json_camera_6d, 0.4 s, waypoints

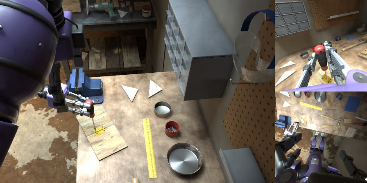R -161 -11 584, 0 69 73, 12 72 -68, 128. L -214 61 1110, 95 31 -5, -27 70 -66, 31. Camera 1042, 0 -69 -73
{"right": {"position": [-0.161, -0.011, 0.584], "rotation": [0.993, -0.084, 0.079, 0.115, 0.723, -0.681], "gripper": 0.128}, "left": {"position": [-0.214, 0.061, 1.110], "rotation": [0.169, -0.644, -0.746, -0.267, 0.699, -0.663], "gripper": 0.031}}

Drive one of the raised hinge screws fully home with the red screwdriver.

{"right": {"position": [-0.161, -0.011, 0.584], "rotation": [0.993, -0.083, 0.079, 0.115, 0.723, -0.681], "gripper": 0.128}, "left": {"position": [-0.214, 0.066, 1.115], "rotation": [0.182, -0.636, -0.750, -0.266, 0.702, -0.660], "gripper": 0.000}}
